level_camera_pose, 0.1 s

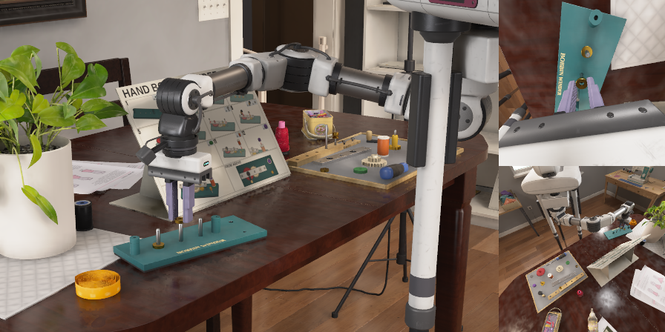R -134 511 1473, -2 100 1, -89 -2 46, 21. Base. Camera 583, 0 27 96, 100 1 0
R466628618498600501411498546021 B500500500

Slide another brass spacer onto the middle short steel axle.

R466629618498600501411498546000
